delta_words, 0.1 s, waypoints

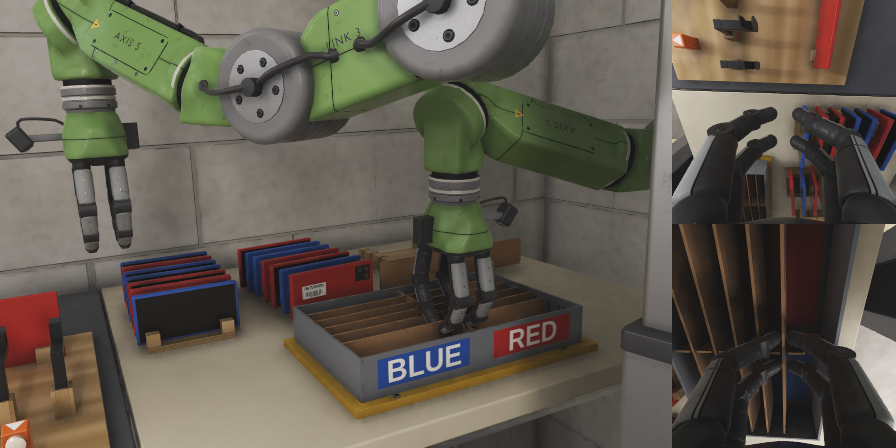R 131 262 687, -2 100 5, 44 5 -90, 6, tips 18 -11 146, 18 11 146, -18 11 146, -18 -11 146. L -285 142 696, 0 100 0, -43 0 90, 16, tips 18 16 147, 18 -16 146, -18 -16 146, -18 16 146. Base. Camera 317, -1 20 98, 100 4 0

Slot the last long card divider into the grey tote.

R up 2 tipaway 0 open 3t500498500i500501500m500502500r500499500 L right 0 ccw 1 open 1t500499499i500500500m500500500r500500500 B500500500
